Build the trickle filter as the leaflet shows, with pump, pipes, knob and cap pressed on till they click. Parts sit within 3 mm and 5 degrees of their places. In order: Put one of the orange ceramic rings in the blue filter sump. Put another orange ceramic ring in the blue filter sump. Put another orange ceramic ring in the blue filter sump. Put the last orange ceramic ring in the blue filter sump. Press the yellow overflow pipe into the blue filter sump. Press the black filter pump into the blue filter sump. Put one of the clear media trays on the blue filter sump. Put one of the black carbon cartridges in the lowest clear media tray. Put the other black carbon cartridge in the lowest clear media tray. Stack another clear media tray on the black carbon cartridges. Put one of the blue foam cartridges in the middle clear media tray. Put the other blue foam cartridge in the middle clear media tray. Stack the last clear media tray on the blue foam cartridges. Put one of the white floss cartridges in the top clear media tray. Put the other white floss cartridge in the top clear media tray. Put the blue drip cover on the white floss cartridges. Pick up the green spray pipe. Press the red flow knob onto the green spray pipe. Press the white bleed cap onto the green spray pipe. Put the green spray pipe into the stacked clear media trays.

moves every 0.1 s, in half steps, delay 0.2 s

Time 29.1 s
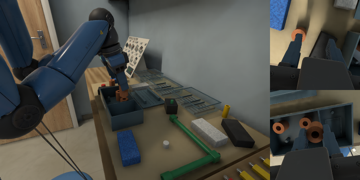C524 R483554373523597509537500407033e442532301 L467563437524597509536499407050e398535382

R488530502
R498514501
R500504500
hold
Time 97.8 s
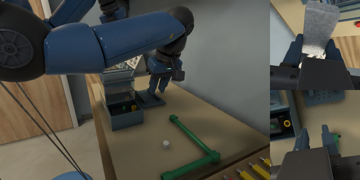C524 R518552363487593534593500536028e460503298 L486515408528591531406519529047e406509381

L487490479510552505500
L487494479508552506500
L487498479506552506500
L485506478506552511500
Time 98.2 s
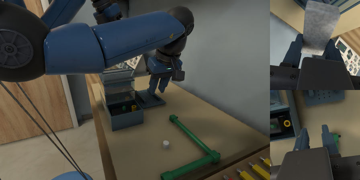C524 R518552363487593534593500536028e460503298 L483513403535590525425512565047e400509380

L485516478504550513500
L483540480501546516500
L484564484498538520500
L488562489497524518500
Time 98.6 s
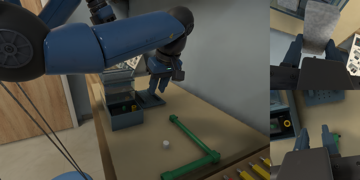C524 R518552363487593534593500536028e460503298 L480518399533593514454503589047e396509380

L494542495498508513500
L497522499498502507500
hold
hold
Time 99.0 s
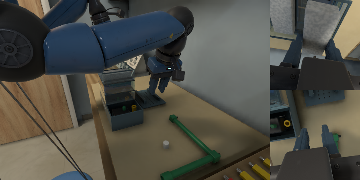C524 R518552363487593534593500536028e460503298 L478528397525596509464501593047e395509380

hold
hold
L500518500503498501500
L502536499
L500540500
